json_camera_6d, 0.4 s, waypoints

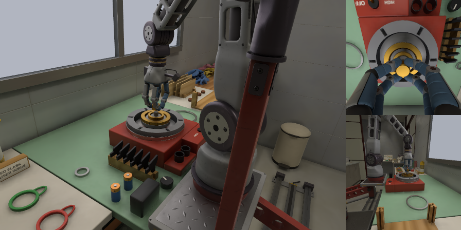R -62 -37 831, -7 90 43, -51 34 -79, 4, tips 19 -10 145, 18 10 145, -18 9 145, -18 -11 145. Base. Camera 486, 6 -90 -43
{"arm": {"position": [-0.062, -0.037, 0.831], "rotation": [0.857, 0.273, -0.437, -0.512, 0.342, -0.788], "gripper": 0.004, "thumb": [0.019, -0.010, 0.145], "index": [0.018, 0.010, 0.145], "middle": [-0.018, 0.009, 0.145], "ring": [-0.018, -0.011, 0.145]}, "base": [0.000, 0.000, 0.000]}

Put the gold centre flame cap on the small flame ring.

{"arm": {"position": [-0.062, -0.028, 0.835], "rotation": [0.857, 0.275, -0.437, -0.512, 0.349, -0.785], "gripper": 0.000, "thumb": [0.018, -0.005, 0.143], "index": [0.018, -0.001, 0.141], "middle": [-0.018, 0.001, 0.141], "ring": [-0.018, 0.000, 0.141]}, "base": [0.000, 0.000, 0.000]}
